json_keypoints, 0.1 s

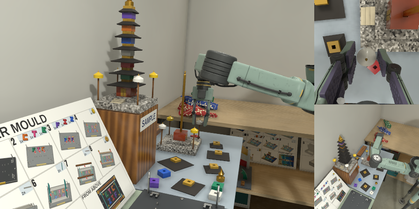R 663 -114 105, -3 17 -99, 99 17 0, 36. Base. Camera 300 1048 427, 43 -88 -21, -89 -45 5
{"arm": {"points": [665.8, -134.8, 223.3, 635.2, -119.1, 105.0, 690.4, -109.8, 105.1]}, "base": [0.0, 0.0, 0.000]}

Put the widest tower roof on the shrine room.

{"arm": {"points": [665.9, -134.8, 223.8, 632.3, -119.6, 105.5, 693.4, -109.3, 105.6]}, "base": [0.1, 0.1, 0.000]}
